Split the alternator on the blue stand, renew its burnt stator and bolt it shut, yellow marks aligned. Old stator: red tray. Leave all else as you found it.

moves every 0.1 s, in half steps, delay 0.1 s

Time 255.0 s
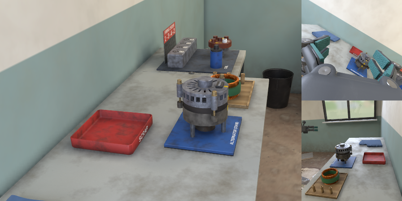C525 R596565430401507509508483598112e640472505

hold
R493498505499500497500
R479496514499500493500
R460490529498498486500
R441486544499498477500
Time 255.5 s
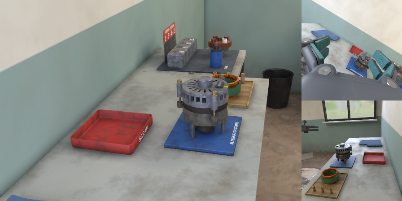C525 R593564432401511509507483598112e639473509

R428484555497498471500
R421482560496496469500
R416480562497496467500
R415478564497496467500
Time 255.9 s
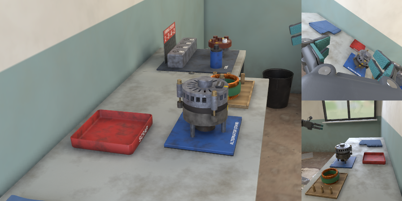C525 R577561444406532507501484599112e634477538

R416478562497496467500
R414478561495496466500
R416480562494496468500
R416480562496496469500
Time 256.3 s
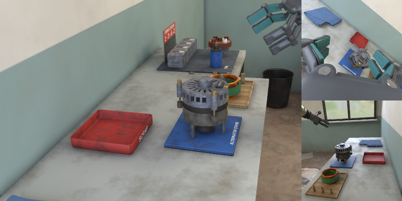C525 R558556458417555503495487599112e632487565

R416478562496496469500
R414478561496496469500
R414478561494494468500
R416480562494494468500
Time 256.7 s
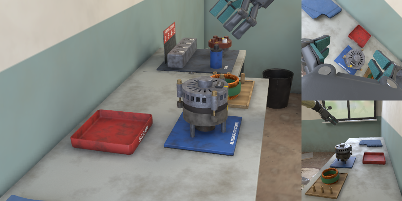C525 R539552472433574498489492599112e629497580

R420480557496496469500e467542516
R428482550498496474500e464536504
R443486540497498480500
R463490528498498486500
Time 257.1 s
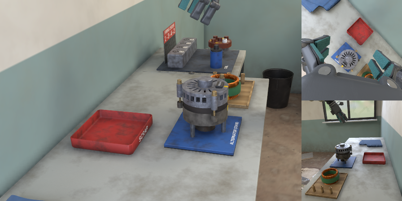C525 R522548484452587493484498599112e622506584

R481492515
R492496503501500498500
hold
hold
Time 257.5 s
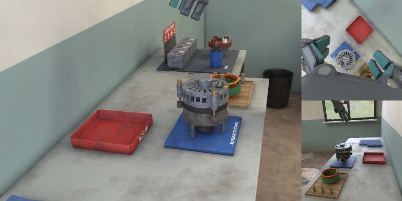C525 R518547487457590492483500599112e619509583

R500502500500502500460
R499508502495510497460
R500518504490522493460
R497534510485538485460
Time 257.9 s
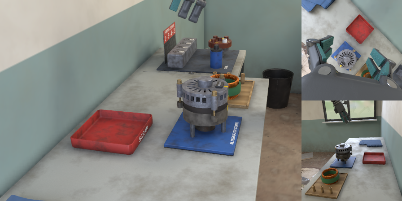C525 R518548488458590492489503599089e619509583

R495546513482554479460
R494558515480570474468
R494564520479582471500
R493568521482588470500
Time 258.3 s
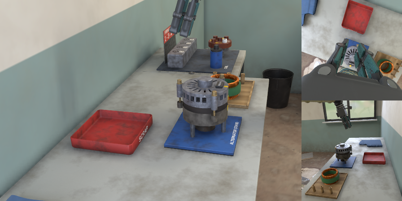C525 R517559491471596496535515593028e617509581

R493568521485588472500
R494568520490590472500
R494568520493586474500
R494568515498570478500
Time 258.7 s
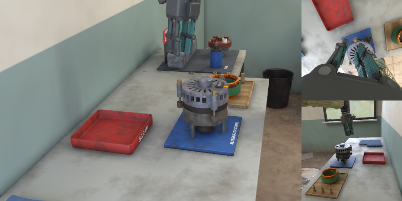C525 R516572495488599498582511556028e612511576

R498566512501548485500
R499552506502526492500e484518496
R502536501501510498500
R500518500
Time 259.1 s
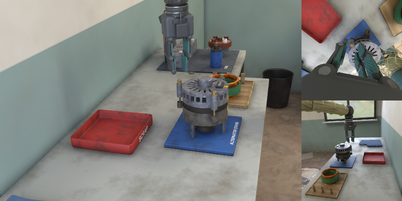C525 R515587498500600500598500519028e608514572

R501504498
hold
hold
R500514500
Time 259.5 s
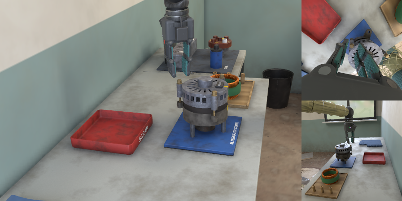C525 R515589498500600500598500519028e607515573

R500528500
R500532500
R500528500500502500500
R501516498
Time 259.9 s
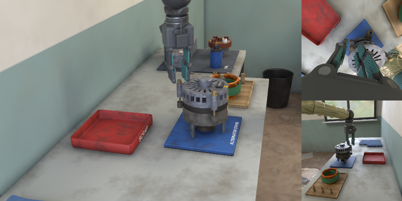C525 R515594498500600500598500519028e606516573

hold
hold
R502498501500500500472
hold
R500500500
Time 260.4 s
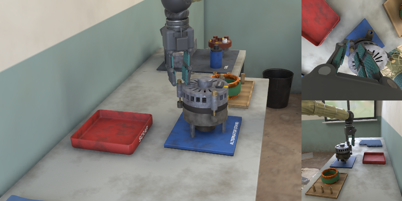C525 R515596498500600500598500518027e606517573

hold
hold
hold
R500500500500492500500
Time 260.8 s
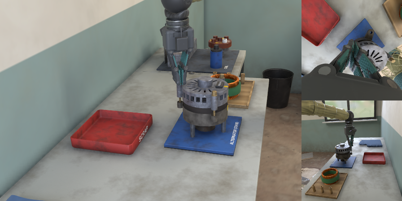C525 R515596498500600500598500518003e606517573

R500500500500456500500
R500500500500416500500
R500500500500396500500
R500500500500394500500
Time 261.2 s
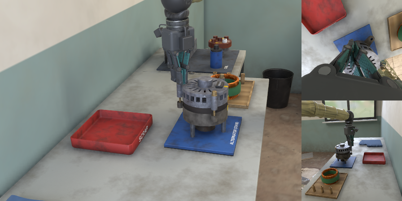C525 R515596498500600500582500557003e605520575

R500498500500396500500
R500498500500396500500
R500498500500394500500
R500498500500394500500
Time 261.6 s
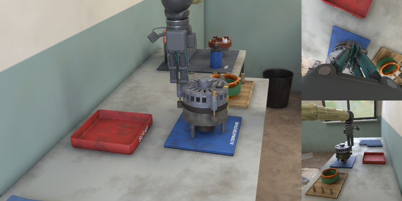C525 R515596498500600500517500599003e603526579

R500498500500394500500
R500498500500394500500e489534512
R500498500500396500500
R500498500500396500500
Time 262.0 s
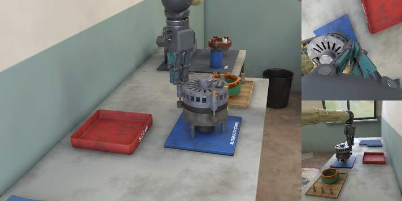C525 R515596498500600500441500581003e601533582

R500498500500394500500
R501498498500394500500
R501498498500394500500
R500498500500394500500
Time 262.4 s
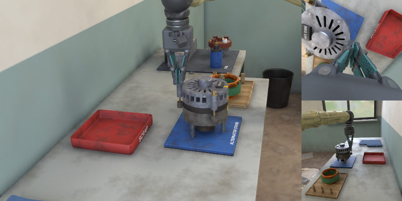C525 R515596498500600500401500514003e599539583

R500498500500396500500
R500498500502396501500
R500498500502394501500
R501498498500394500500e493526505
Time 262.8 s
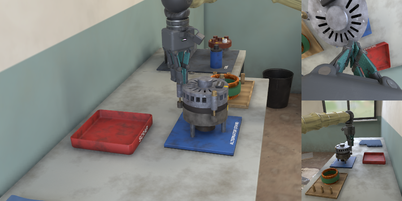C525 R515596498500600500420500439003e598543584

R501498498500394500500
R501498498500396500500
R501498498502400501500
R501498498502412501500
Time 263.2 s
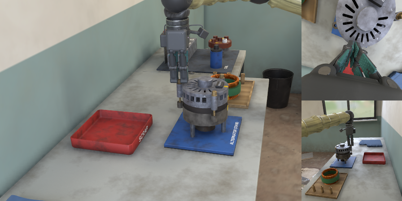C525 R515596498500600500487500401003e596548585

R500498500500428500500
R500498500500456500500
R501498498500482500500
hold
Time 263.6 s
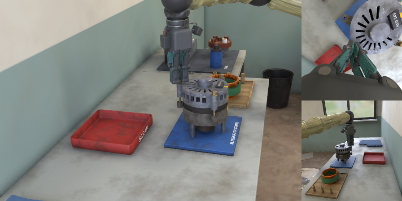C525 R515596498500600500531500405003e596550585

hold
R501498498500502500514
hold
R500498500500500500500
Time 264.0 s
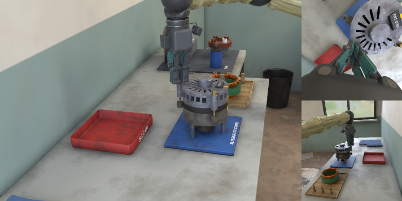C525 R515596498500600500531500405011e596550585

hold
R500500500500516500500
R501500498500554500500
R501500498500586500500e503492499
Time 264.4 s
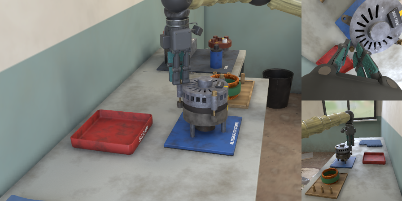C525 R515596498500600500521500402020e596550585

R501498498500600500500
R500500500500600500500
R500498500500602500500
R501500498500604500500
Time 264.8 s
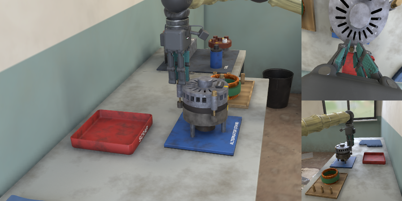C525 R515596498500600500450500414020e597546585

R501498498500604500500
R500498500500604500500e505484498
R500498500500606500500
R500500500500606500500
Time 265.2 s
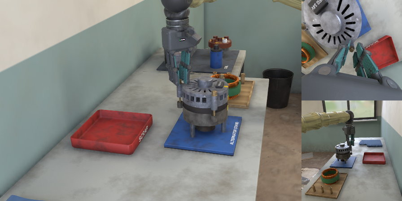C525 R515595498500600500403500475020e598542584

R500500500499606502500
R500500500499606502500
R501498498500606500500
R501498498500606500500
